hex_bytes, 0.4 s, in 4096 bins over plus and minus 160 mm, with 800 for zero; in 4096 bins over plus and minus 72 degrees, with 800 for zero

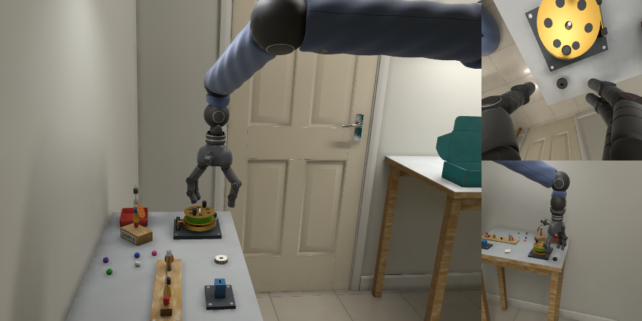R -66 438 1213, -1 100 0, -96 -1 29, 96, tips 0 -61 177, 15 57 178, -15 58 179. Base. Camera 505, 1 25 97, 100 -5 0

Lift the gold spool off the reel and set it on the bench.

8A38086FE8077FD7ED516800800800800800800800800800800800800
